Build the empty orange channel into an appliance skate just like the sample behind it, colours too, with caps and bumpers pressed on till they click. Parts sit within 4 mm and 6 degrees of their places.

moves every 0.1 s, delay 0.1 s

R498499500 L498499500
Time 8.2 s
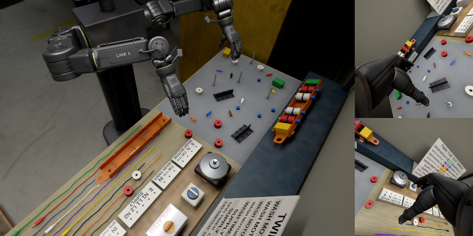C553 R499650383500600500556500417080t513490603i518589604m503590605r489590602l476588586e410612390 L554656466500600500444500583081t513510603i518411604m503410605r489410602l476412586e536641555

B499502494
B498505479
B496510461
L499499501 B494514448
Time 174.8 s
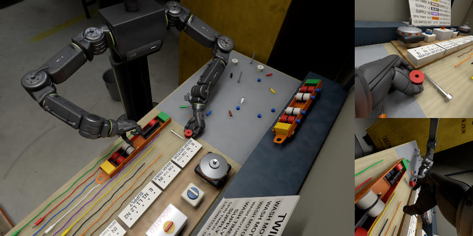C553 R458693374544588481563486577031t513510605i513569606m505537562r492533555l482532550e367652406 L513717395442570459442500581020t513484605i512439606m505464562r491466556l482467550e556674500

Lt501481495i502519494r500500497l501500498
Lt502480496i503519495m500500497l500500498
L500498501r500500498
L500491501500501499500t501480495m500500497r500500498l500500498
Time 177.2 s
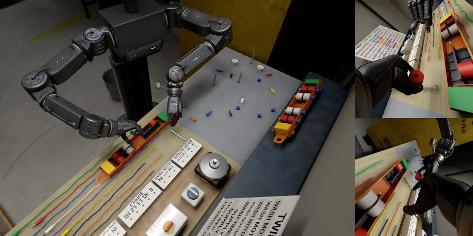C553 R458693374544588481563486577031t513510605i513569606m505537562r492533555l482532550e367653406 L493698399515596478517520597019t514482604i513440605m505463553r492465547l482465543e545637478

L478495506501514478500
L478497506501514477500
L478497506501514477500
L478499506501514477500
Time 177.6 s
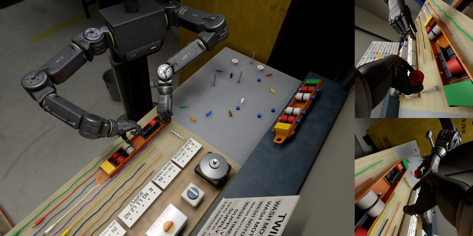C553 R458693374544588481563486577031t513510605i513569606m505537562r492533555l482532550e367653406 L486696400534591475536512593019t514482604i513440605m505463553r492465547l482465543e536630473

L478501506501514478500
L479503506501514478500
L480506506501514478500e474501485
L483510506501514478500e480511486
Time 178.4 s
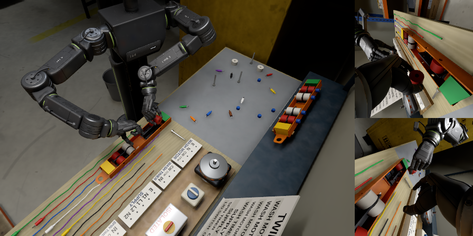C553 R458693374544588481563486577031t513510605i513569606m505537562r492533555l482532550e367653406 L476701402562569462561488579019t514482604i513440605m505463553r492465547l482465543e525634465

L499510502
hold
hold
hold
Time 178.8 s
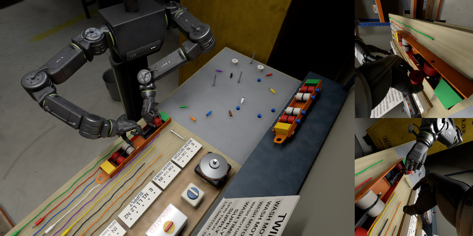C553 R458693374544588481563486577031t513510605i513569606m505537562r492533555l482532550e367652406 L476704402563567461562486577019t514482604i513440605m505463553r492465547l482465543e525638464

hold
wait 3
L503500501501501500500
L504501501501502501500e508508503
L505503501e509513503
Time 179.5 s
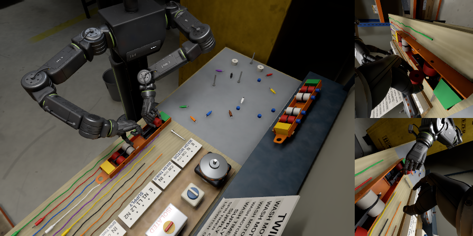C553 R458693374544588481563486577031t513510605i513569606m505537562r492533555l482532550e367652406 L476705402563567461563486577019t514482604i513440605m505463553r492465547l482465543e526638465

L503505502e507516502
L501504502e505517501
L500503502e504515501
L499501503501500502500t500481495r499499500e503511501
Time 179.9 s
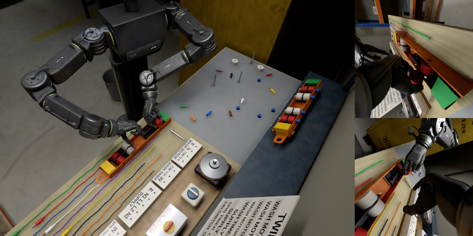C553 R458693374544588481563486577031t513510605i513569606m505537562r492533555l482532550e367652406 L477706402562568461563486576019t514482604i513440605m505463553r492465547l482465543e528643465

L498501503503500503500e502507501
L498501503503500504500
L499503502503500504500e505511502
L500505501
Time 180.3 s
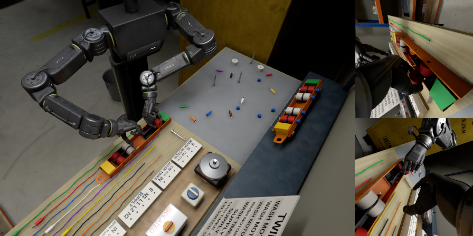C553 R458693374544588481563486577031t513510605i513569606m505537562r492533555l482532550e367653406 L476707403560571463564486576018t513482604i513440605m505463553r491464547l482465543e529645466

L501507501501500501500
L501509501
L501510501
L502509500504499506500
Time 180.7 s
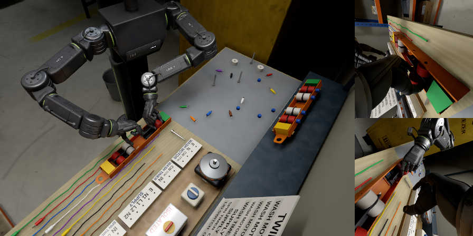C553 R458693374544588481563486577031t513510605i513569606m505537562r492533555l482532550e367652406 L477710403559572464564486576018t513482604i513440605m505463553r491464547l482465543e530648466

L502507499509498511500
L503506499513497516500
L503505499514497517500t501486497i501515496
L502504500512497514500t501495499i501505499
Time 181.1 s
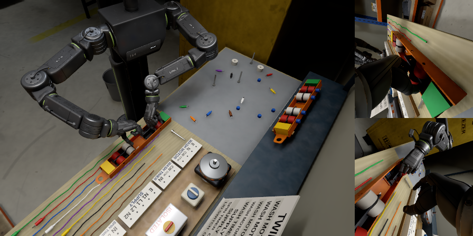C553 R458693374544588481563486577031t513510605i513569606m505537562r492533555l482532550e367652406 L477712402549583474564486576019t513482604i512440605m505463553r491464547l482465543e533650468

L502502500509498511500t500501500i501499500
Li501499500
Lt500501500i501498500
L500500501t500502500i501498500
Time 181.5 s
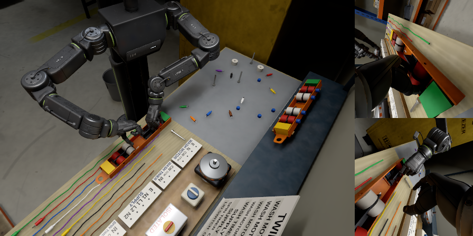C553 R458693374544588481563486577031t513510605i513569606m505537562r492533555l482532550e367652406 L477713402541589481564486576022t513484605i513438605m505463553r491464547l482465543e534651469

Lt499505500i500494500m500500501r500501501l500500501
Lt499506500i500492500m500501505r500500503
Li500491500m500501506r500501503l500501503
Li500493500m500501506r500501506l501502505
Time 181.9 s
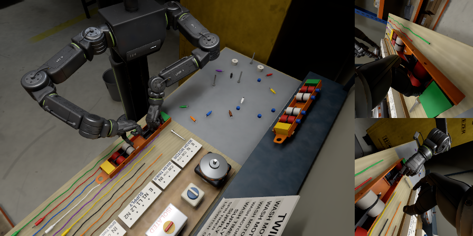C553 R458693374544588481563486577031t513510605i513569606m505537562r492533555l482532550e367652406 L477713402541589481564486576029t513489605i512431605m505464557r491465549l481465544e534651469

Lm500500504
Lm500500503l500500503
Lr500500502l500500501
R499499500 L500498502t500504500i501497500l500500501
R492499496 L498489503
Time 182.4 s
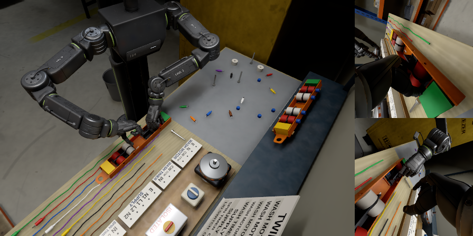C553 R458693374544588481563486577031t513510605i513569606m505537562r492533555l482532550e367652406 L477713402541589481564486576031t513489605i512428605m505464562r491466555l482467549e534651469

R484499490 L499480502t500505500i501498500l500500501
R475499484 L508473498500497499500t500505500
R471499481 L521472494500494498500i500502500
R473499482 L540474497499490497500t500501500i500503500e515481511
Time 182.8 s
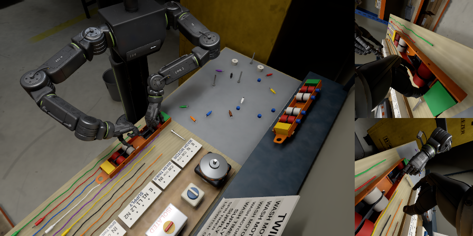C553 R453693370544588481562486577031t513510605i513569606m505537562r492533555l482532550e365652407 L478708402542589482563486577036t513494605i513426605m505464562r491466555l482467550e535648469

R479499486 L555478504498488497500t500498500e525480520
R486499492e499499500 L565481515498486496500e534483529
L569484524498485496500e537485535
L570487531498484495500
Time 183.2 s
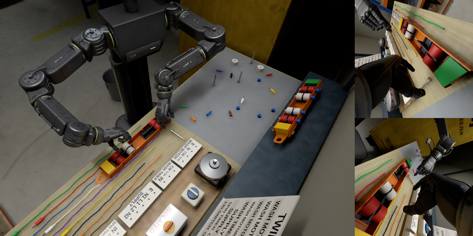C553 R446693366544588481562485577031t513510605i513569606m505537562r492533555l482532550e364652408 L494701403547587486552486584034t513493605i513429605m505464562r491466555l482467550e545642477

R499499501 L569490535498483495500
L568491538499483495500
L567492539499483495500
L566494541499484495500e529495548
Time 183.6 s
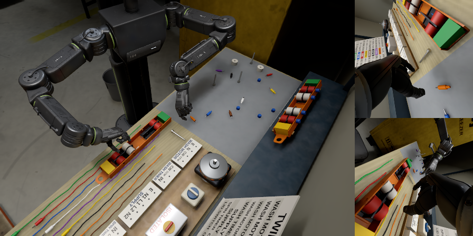C553 R446693365544588481562486577031t513510605i513569606m505537562r492533555l482532550e364652408 L516697414553585493536486592034t513492605i513429605m505464562r491466555l482467550e556640491

L566495543498484495500e527495552
L565496545498484495500
L564497546498483495500
L564498547499483495500
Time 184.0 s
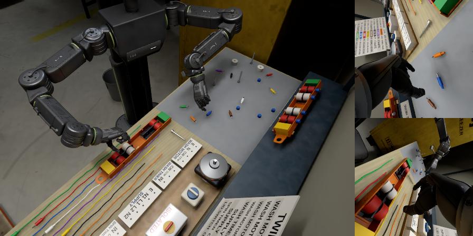C553 R446693365544588481562486577031t513510605i513569606m505537562r492533555l482532550e364652408 L537696427557582500519487597034t513492605i513429605m505464562r491466555l482467550e564639508

L563498547499483495500e514502555
L563499548499484495500
L561500549498484496500
L561501550498484496500
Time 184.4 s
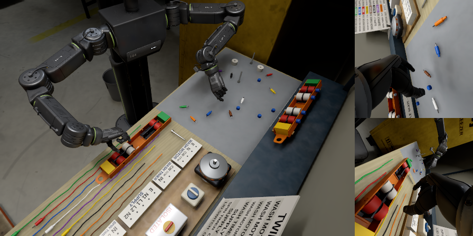C553 R446693365544588481562486577031t513510605i513569606m505537562r492533555l482532550e364652408 L557695441560579509501488599034t513492605i513429605m505464562r491466555l482467550e568640527

L560502551498483495500
L559503552499483495500e498508554
L558503552499484495500
L557504553499484495500
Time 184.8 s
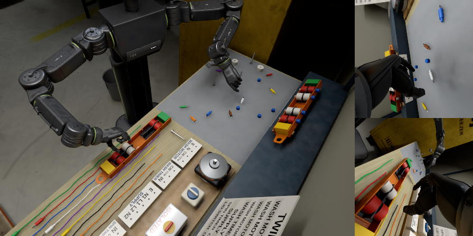C553 R446693365544588481563486577031t513510605i513569606m505537562r492533555l482532550e364651408 L576696457561577518483491598034t513492605i513429605m505464562r491466555l482467550e568643544

L556505555498484495500
L554507556498484495500
L552508558498484495500
L549511559498484495500
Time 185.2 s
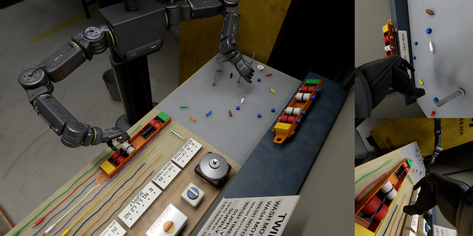C553 R446693365544588481563486577031t513510605i513569606m505537562r492533555l482532550e364651408 L594698474561574527466494594034t513492605i513429605m505464562r491466555l482467550e564647560

L546513561498484495500
L539518563499484495500
L531521562499485495500e483510531
L521522552499487496500e486508524
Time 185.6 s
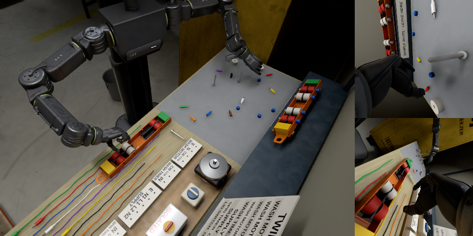C553 R446693366544588481563486577031t513510605i513569606m505537562r492533555l482532550e364651408 L608702494559572536450498587034t513492605i513429605m505464562r491466555l482467550e559649571

L513521539499491497500e489506516
L507514524e494503508
Le497502504
L500503505
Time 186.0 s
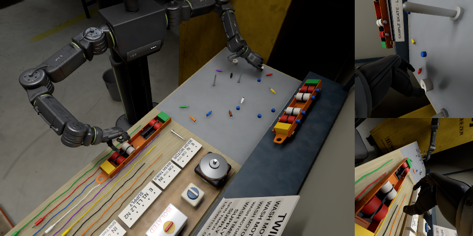C553 R446693366544588481563486577031t513510605i513569606m505537562r492533555l482532550e364652408 L612708506558571541442500581034t513492605i513429605m505464562r491466555l482467550e556651576

hold
hold
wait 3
L499500499
hold
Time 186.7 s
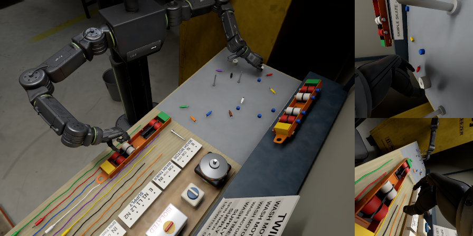C553 R446693366544588481563486577031t513510605i513569606m505537562r492533555l482532550e364652408 L612709506558571541442500581034t513492605i513429605m505464562r491466555l482467550e556651576

hold
hold
hold
L503504503
L507508506500499500500
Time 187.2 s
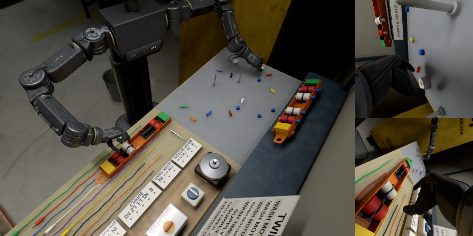C553 R446693366544588481563486577031t513510605i513569606m505537562r492533555l482532550e364652408 L612709506558571541442500581034t513492605i513429605m505464562r491466555l482467550e556651576

L510512508
L512514509
L512514509
L512514510t500498500i500502500
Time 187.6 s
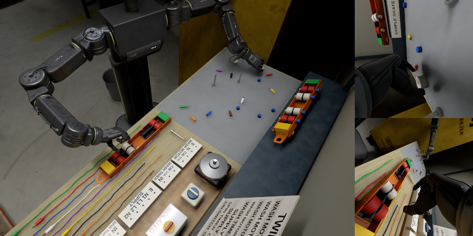C553 R446693365544588481563486577031t513510605i513569606m505537562r492533555l482532550e364652408 L615713508557571542441500581034t513492605i513429605m505464562r491466555l482467550e557651575

L510512508t500496500i500505500
L507510507
L504506505t500496500i500505500
L502503503t500496500i500505500
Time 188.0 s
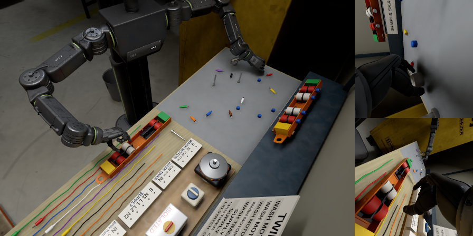C553 R446693366544588481563486577031t513510605i513569606m505537562r492533555l482532550e364652408 L619717510557571542441500581028t513489605i513434605m505464562r491466555l482467550e557651575

Lt500496500i500505500
Lt500496500i500505500
Lt500496500i500505500
Lt500499500i500501500
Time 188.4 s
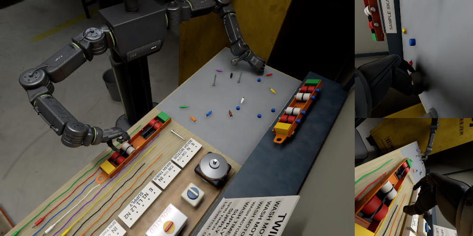C553 R446693366544588481563486577031t513510605i513569606m505537562r492533555l482532550e364652408 L619717511557571542441500581021t513485605i513439606m505464562r491466555l482467550e557651575

Lt500493499i500507499l501500500
Lt501486497i501514496m500500498r500500498l501500498
Lt501480495i502520494m500500497
Lr500500498
L499498500t501480495i503520494m500500497r500500498l501500498
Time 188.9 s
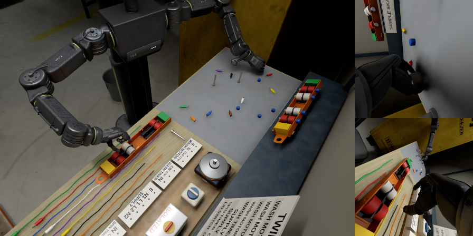C553 R446693366544588481563486577031t513510605i513569606m505537562r492533555l482532550e364652408 L619717511557571542441500581019t513483604i512441605m505464560r491466553l482467548e557651575

L500490497500501501500r500500498
L500481492500502502500m500500497r500500498l500500498
L497476478501503506500
L491474462501505510500m500500497r500500498l500500498
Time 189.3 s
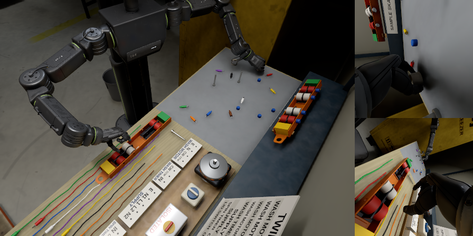C553 R446693366544588481563486577031t513510605i513569606m505537562r492533555l482532550e364652408 L619714509557571541442499581019t513483604i513441605m505464556r491466551l482467546e557651574

L479476449501507514500
L469479443501509517500e518490467
Re500497499 L459481441501510518500m500499499r500499498l500499499e517487464
L454483443502510518500
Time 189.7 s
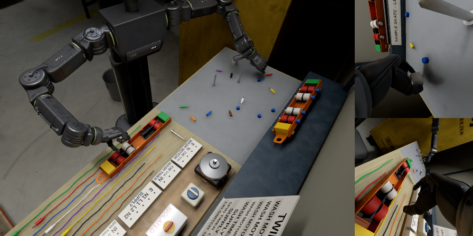C553 R446693365543588481563486577031t513510605i513569606m505537562r492533555l482532550e364651408 L613708494548579538449490585019t513483604i513441605m505464554r492466550l482467544e562649565

L450485445502510518500
L447487447502510518500
L445488448502510519500m500499499r500499499l500499499e511486458
L444489448501509519500e510486454
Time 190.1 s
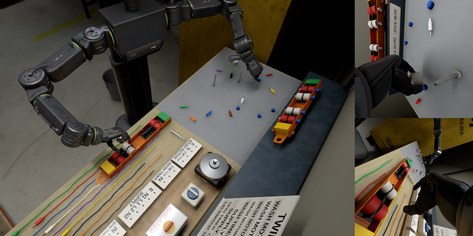C553 R446693365544588481563486577031t513510605i513569606m505537562r492533555l482532550e364651408 L597703476536586536461479590019t513483604i513441605m505463553r492465548l482466544e566645553

L444489450501509519500e508486454
Re502501499 L443490451501509519500e505486452
L442491452502510519500e503489450
L442492452502510518500
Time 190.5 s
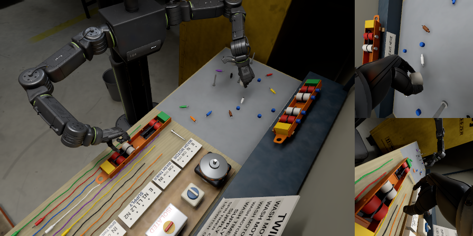C553 R446693365543588481563486577031t513510605i513569606m505537562r492533555l482532550e364652408 L579701460522591534476471593020t513483604i513441605m505462553r492464547l482465543e568640539

L441492452501509518500
L440493453501509519500
L440493454501509519500
L439494455501509519500e491500448
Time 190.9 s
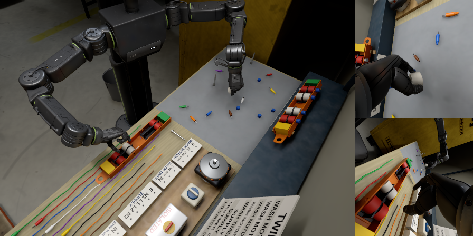C553 R446693365543588481563486577031t513510605i513569606m505537562r492533555l482532550e364652408 L560698444508593535492466594020t513483604i513441605m505462553r492464547l482465543e568639523

L439495455501509519500e488502447
L438496456501509519500e485505446
L438496456501509519500e482509446
L437497457501509518500e479512447
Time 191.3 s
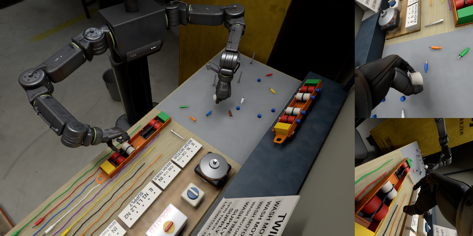C553 R446693365544588481563486577031t513510605i513569606m505537562r492533555l482532550e364652408 L541697430492593537508464593020t513483604i513441605m505462553r492464547l482465543e564640506

L437497458501509518500e476516448
L437498459501509518500e472518448
L436498460501509519500e469520451
L435499461501509519500e464520450
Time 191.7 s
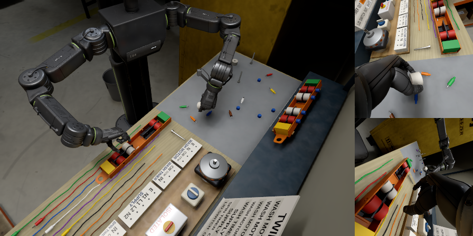C553 R446693365544588481563486577031t513510605i513569606m505537562r492533555l482532550e364651408 L521696417479589540525465590020t513483604i513441605m505462553r492464547l482465543e555645490

L434500462500509519500e460521452
L434501463500509519500
L433502465501509519500
L432503467501509518500
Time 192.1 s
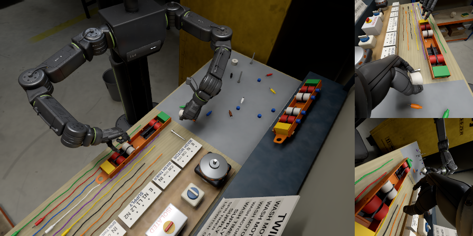C553 R446693365544588481563486577031t513510605i513569606m505537562r492533555l482532550e364652408 L500695404466583545541470586020t513483604i513441605m505462553r492464547l482465543e542651475

L431505471501509518500e436519458
L430508475501508518500e431517462
L430512484501508518500e434518472
L435516494501508517500e442521481
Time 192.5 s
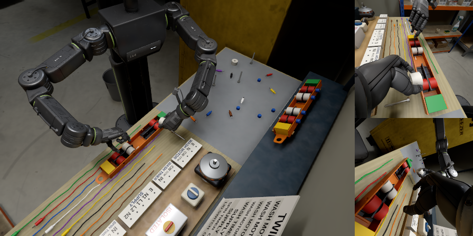C553 R446693365544588481563486577031t513510605i513569606m505537562r492533555l482532550e364651408 L478696395455574551555478581020t513483604i513441605m505462553r492464547l482465543e522657463

L451521502500506513500e459522489
L470523506
L486517506500501504500
L495510505
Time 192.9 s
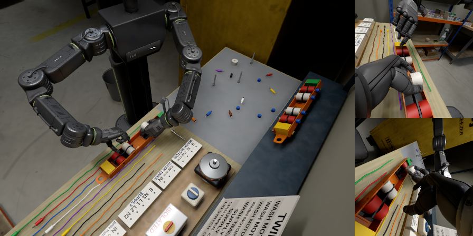C553 R446693365544588481563486577031t513510605i513569606m505537562r492533555l482532550e364652408 L462703394449567554563485577020t513483604i513441605m505462553r492464547l482465543e513663461

hold
hold
hold
hold
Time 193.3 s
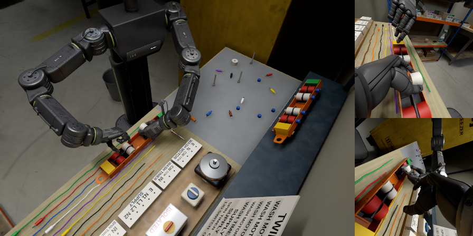C553 R446693365544588481563486577031t513510605i513569606m505537562r492533555l482532550e364652408 L462704395448566555563486576020t513483604i513441605m505462553r492464547l482465543e512664461

hold
hold
L501499504
L502499504
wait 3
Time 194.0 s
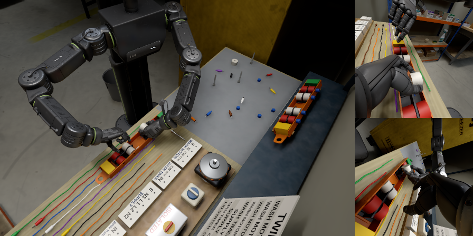C553 R446693365544588481563486577031t513510605i513569606m505537562r492533555l482532550e364652408 L462704395448566555563486577020t513483604i513441605m505462553r492464547l482465543e514664461

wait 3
L498499504498500499500
L496499506497501497500
L496501506
L498503505
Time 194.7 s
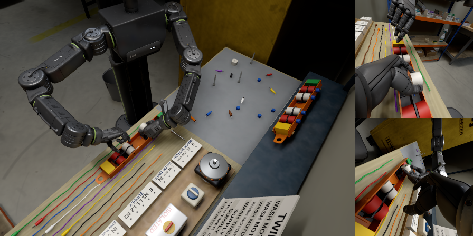C553 R446693365544588481563486577031t513510605i513569606m505537562r492533555l482532550e364652408 L461705396450568554563486576020t513483604i513441605m505462553r492464547l482465543e516664462

L499504503
L500503502499500500500
L501502501498500498500
L503501500497500497500
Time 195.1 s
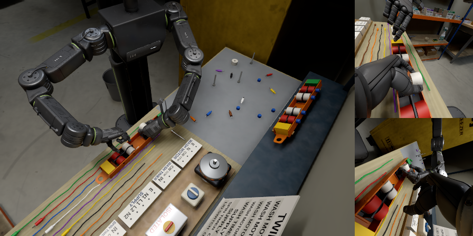C553 R446693365544588481563486577031t513510605i513569606m505537562r492533555l482532550e364652408 L461706396451569553563486576020t513483604i513441605m505462553r492464547l482465543e516664462

L502501500496500496500
L501502501496500496500
L500504502
L500506503499500499500
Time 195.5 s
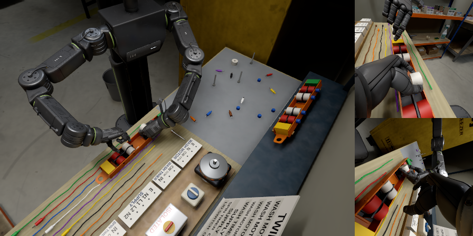C553 R446693365544588481563486577031t513510605i513569606m505537562r492533555l482532550e364652408 L462707395454573550562487577020t513483604i513441605m505462553r492464547l482465543e517664462

L500508503
L499509503500500500500
L498509503496501495500
L498508503491502489500
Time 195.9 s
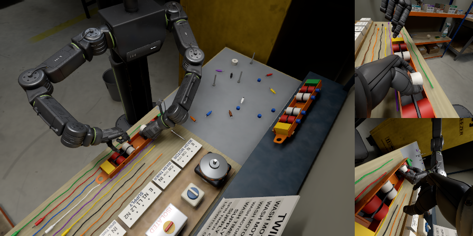C553 R446693365544588481563486577031t513510605i513569606m505537562r492533555l482532550e364652408 L461710396454573550562486577020t513483604i513441605m505462553r492464547l482465543e516665462

L498506504487503484500
L498504504486503483500t500485497i502515496
L498502504488503486500t500495499i501505499
L498501503491502489500t500501500i500499500
